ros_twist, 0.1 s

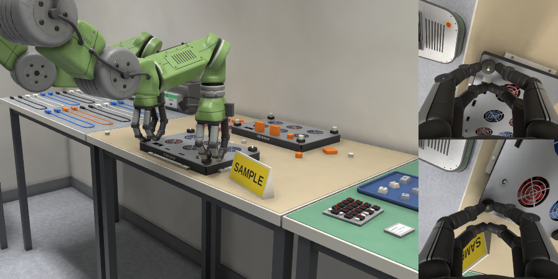R 467 -148 48, 1 -2 -100, 90 43 0, 10, tips 18 -12 145, 18 14 145, -18 3 141, -18 -9 143. L 468 118 43, 2 -3 -100, 96 29 1, 19, tips 19 17 147, 18 -18 146, -18 -6 142, -18 6 142. Base. Camera -273 -943 382, 65 71 -26, 74 -67 1

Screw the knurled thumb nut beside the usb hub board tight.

right_twist: {linear: {x: -0.031, y: 0.001, z: 0.000}, angular: {x: 0.01, y: -0.04, z: -2.19}}
right_gripper: {position: 0.000}
right_thumb: {thumb_x: 0.000, thumb_y: 0.000, thumb_z: 0.000}
right_index: {index_x: 0.000, index_y: 0.011, index_z: 0.001}
right_middle: {middle_x: 0.000, middle_y: 0.011, middle_z: 0.001}
right_ring: {ring_x: 0.000, ring_y: -0.011, ring_z: 0.010}
left_twist: {linear: {x: -0.040, y: -0.005, z: 0.001}, angular: {x: -0.01, y: -0.02, z: -2.15}}
left_gripper: {position: 0.005}
left_thumb: {thumb_x: 0.000, thumb_y: 0.000, thumb_z: 0.000}
left_index: {index_x: 0.000, index_y: 0.000, index_z: 0.000}
left_middle: {middle_x: 0.000, middle_y: 0.000, middle_z: 0.000}
left_ring: {ring_x: 0.000, ring_y: 0.000, ring_z: 0.000}
cmd_vel: {linear: {x: 0.000, y: 0.000}, angular: {z: 0.00}}
